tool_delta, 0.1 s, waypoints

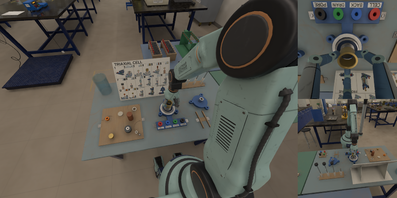R 140 588 374, 0 100 1, -94 0 35, 44, tips 0 -29 146, 26 15 146, -26 15 146. Base. Camera 683, 0 82 57, 100 0 0

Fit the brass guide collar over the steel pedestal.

R500500510500500500485t500514495i484489493m515489493 B500500500
